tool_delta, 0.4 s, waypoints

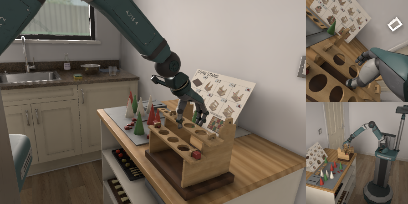R 138 294 691, 0 100 -1, 88 0 47, 63, tips 15 8 124, 21 86 126, 4 86 125. Base. Camera 473, 1 31 95, 100 -4 0

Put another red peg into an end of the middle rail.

R500500455500500500501t500500500i500501500m500500500 B500500500
